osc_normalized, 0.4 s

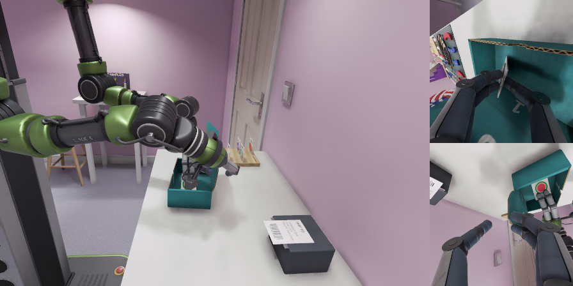R 541 -182 1009, 37 61 -70, -86 52 0, 32, tips 0 -25 146, 12 24 147, -12 24 147. L 470 -12 884, 3 -68 -74, 15 73 -67, 0, tips 0 9 144, 12 -7 146, -12 -9 146. Base. Camera 455 -700 1304, 12 91 -39, 99 -10 7

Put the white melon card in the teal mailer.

[0.000, 0.000, 0.000, 0.000, 0.000, 0.000, 0.50, 0.000, 0.000, 0.000, 0.000, 0.000, 0.000, 0.000, 0.000, 0.000, -0.007, 0.032, -0.089, 0.113, -0.006, 0.019, 0.96, 0.000, 0.041, 0.017, 0.000, -0.043, 0.012, 0.000, -0.035, 0.011, 0.000, 0.000, 0.000]
